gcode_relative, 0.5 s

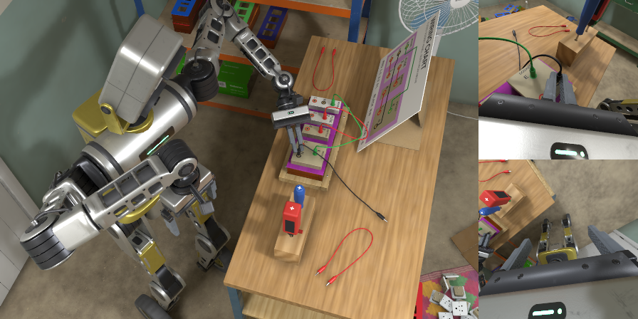R 330 -91 404, 0 0 -100, 0 -100 0, 110. L 278 360 105, 70 -52 -49, -60 -80 -1, 9. Base. Camera 878 -437 1505, -42 39 -82, 75 66 -7

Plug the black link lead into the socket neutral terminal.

T2 G91 G1 X-0.4 Y-0.2 Z-12.6 A0.0 B0.0 C0.0 S0.1
